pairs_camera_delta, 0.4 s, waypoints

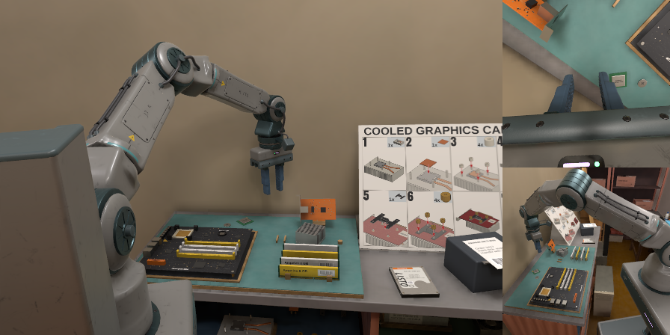R 61 57 1189, 6 95 32, -83 23 -51, 33. Base. Camera 547, -6 -95 -31

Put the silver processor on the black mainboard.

position x=-23 y=+28 z=+12 rotation rx=+2.5 ry=+42.5 rz=+14.1 | base forward=+0 left=+0 turn_left=+0.0
